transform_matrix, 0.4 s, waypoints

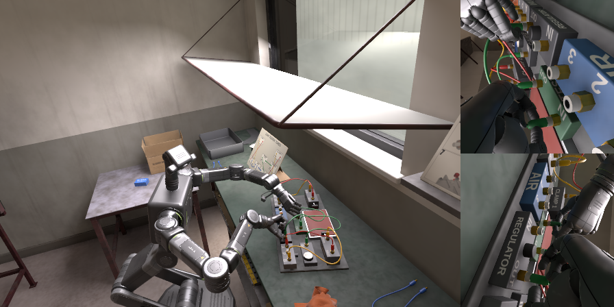R 588 -130 68, 68 -27 -68, 37 93 0, 14, tips 17 27 107, 17 67 107, 6 44 74, -10 40 66, -22 39 60. L 684 18 64, 74 -1 -68, 1 100 0, 0, tips 16 -35 105, 19 -58 108, 7 -44 65, -10 -42 58, -22 -42 53. Base. Camera 479 -1202 1025, -8 90 -42, 99 3 -13
right matrix: -0.632 0.368 0.683 0.588 0.252 0.930 -0.267 -0.130 -0.733 0.003 -0.680 0.068; gripper: 0.014; thumb: 0.017 0.027 0.107; index: 0.017 0.067 0.107; middle: 0.006 0.044 0.074; ring: -0.010 0.040 0.066; little: -0.022 0.039 0.060
left matrix: -0.677 0.014 0.735 0.684 0.006 1.000 -0.013 0.018 -0.736 -0.004 -0.677 0.064; gripper: 0.000; thumb: 0.016 -0.035 0.105; index: 0.019 -0.058 0.108; middle: 0.007 -0.044 0.065; ring: -0.010 -0.042 0.058; little: -0.022 -0.042 0.053
base: 0.000 0.000 0.000

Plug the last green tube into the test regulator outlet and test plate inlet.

right matrix: -0.633 0.368 0.681 0.589 0.252 0.930 -0.268 -0.130 -0.732 0.002 -0.681 0.068; thumb: 0.017 0.026 0.107; index: 0.017 0.068 0.107; middle: 0.006 0.043 0.074; little: -0.021 0.039 0.060
left matrix: -0.680 0.013 0.733 0.682 0.008 1.000 -0.011 0.018 -0.733 -0.001 -0.680 0.061; gripper: 0.015; thumb: 0.017 -0.026 0.107; index: 0.017 -0.068 0.107; middle: 0.006 -0.044 0.077; ring: -0.010 -0.041 0.066; little: -0.022 -0.040 0.058
